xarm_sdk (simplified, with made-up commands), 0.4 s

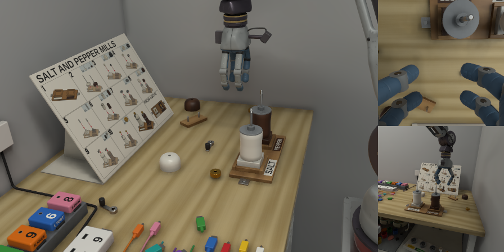R 687 -347 1019, -1 0 -100, -1 100 0, 47, tips 18 -32 146, 18 31 146, -18 31 146, -18 -32 146. Base. Camera 435 616 1376, 34 -83 -44, -93 -36 -6
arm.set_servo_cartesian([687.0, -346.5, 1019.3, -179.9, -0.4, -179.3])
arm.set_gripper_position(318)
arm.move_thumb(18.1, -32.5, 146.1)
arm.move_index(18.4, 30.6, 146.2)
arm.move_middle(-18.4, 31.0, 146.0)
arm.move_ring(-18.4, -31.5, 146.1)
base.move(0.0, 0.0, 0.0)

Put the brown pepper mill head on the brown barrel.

arm.set_servo_cartesian([780.1, -422.2, 989.8, -179.8, -0.2, -179.3])
arm.set_gripper_position(332)
arm.move_thumb(18.1, -33.1, 146.3)
arm.move_index(18.4, 32.3, 146.4)
arm.move_middle(-18.4, 32.7, 146.3)
arm.move_ring(-18.4, -33.3, 146.3)
